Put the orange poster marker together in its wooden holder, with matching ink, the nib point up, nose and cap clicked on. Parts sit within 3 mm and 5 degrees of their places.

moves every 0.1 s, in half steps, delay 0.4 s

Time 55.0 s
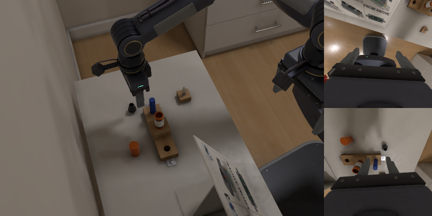C555 R473718412501600500464501593048e542632437 L564662360500600500452500587110e638597334

R502506498
hold
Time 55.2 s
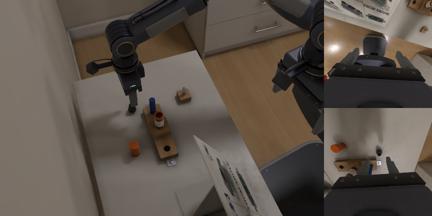C555 R470722414501600499467501594048e541634437 L564662360500600500452500587110e638597334

hold
hold
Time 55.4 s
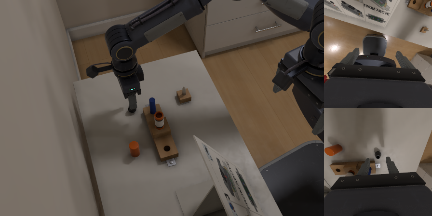C555 R470725414500600500467500594048e539637437 L564662360500600500452500587110e638597334

hold
hold
